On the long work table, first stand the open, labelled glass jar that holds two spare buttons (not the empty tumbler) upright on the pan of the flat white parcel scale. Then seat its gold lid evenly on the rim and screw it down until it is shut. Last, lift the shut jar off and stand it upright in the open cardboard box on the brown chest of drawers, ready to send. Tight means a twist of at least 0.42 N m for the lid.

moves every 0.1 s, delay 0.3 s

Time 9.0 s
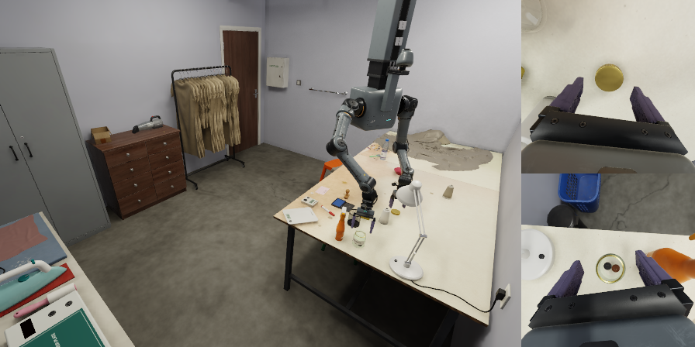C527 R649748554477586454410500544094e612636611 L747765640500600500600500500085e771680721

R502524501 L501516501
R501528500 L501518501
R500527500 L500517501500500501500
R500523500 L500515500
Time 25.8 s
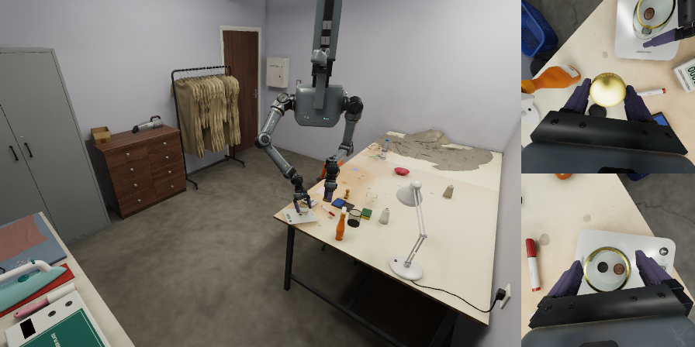C527 R577762624525586455412500452094e504650670 L612737618490596474496526596060e662681709

R502503498481499490500 L479500506504500498500
R502502496477500487500e508528529 L472501509506500497500
R503501496475500486500e515537540 L467501509508500497500
R501500497474501487500e527538540 L463500510508500497500
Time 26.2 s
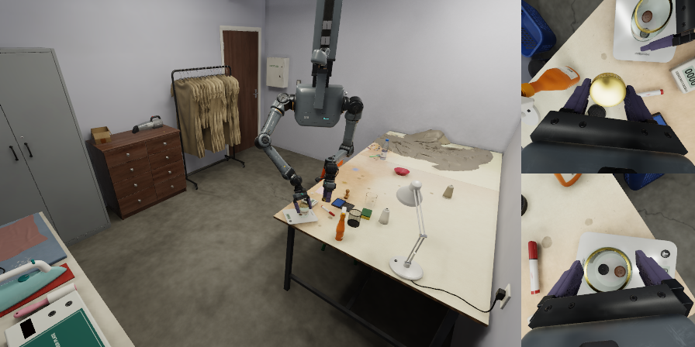C527 R578762623529580447413500451094e503652672 L610736618491597476496524597060e662681706

R501499499475501488500 L461499511508500497500
R502498499478500489500 L463500510509500497500
R502498498483500491500e551526533 L466503510508500497500
R501499500488500494500 L471505508506500498500
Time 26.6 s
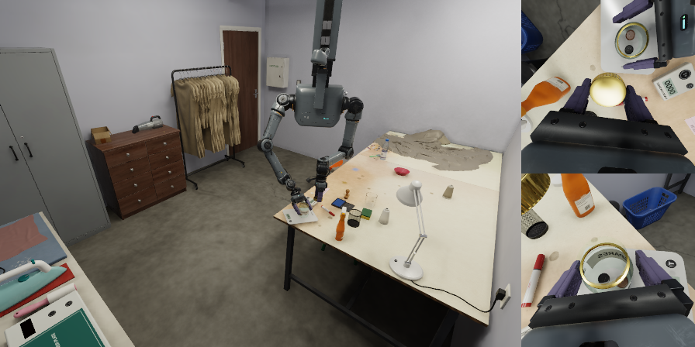C527 R579763622542550424413501452094e510666687 L595737622495599486496514599060e657681694

R500501503494500497500 L484504505503500499500
R500500502 L495501502e499500500
R499500500499501500460 L499500499e505501502
R499500499499501501460 L497506500501500500500e498500502
